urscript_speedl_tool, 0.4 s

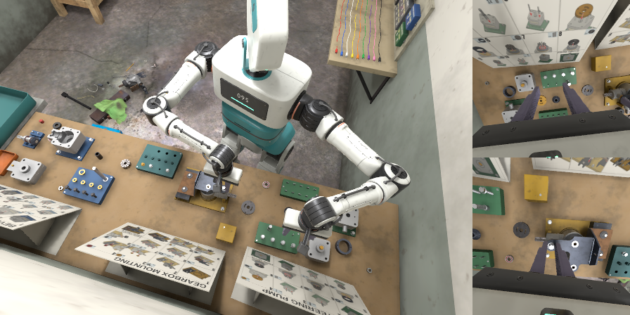R -30 977 386, 0 100 0, -94 0 34, 20. L 215 879 183, 0 100 0, -96 0 27, 60. Base. Camera 1090, 2 88 47, 100 -2 0

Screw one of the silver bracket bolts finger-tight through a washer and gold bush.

speedl(in_tool([0.000, 0.000, 0.000, -0.01, -0.01, -2.18]), a=5) # right
rq_move(215) # right
speedl(in_tool([0.000, 0.000, 0.000, 0.00, 0.00, 0.00]), a=5) # left
rq_move(136) # left
set_base([0.000, 0.000, 0.000])
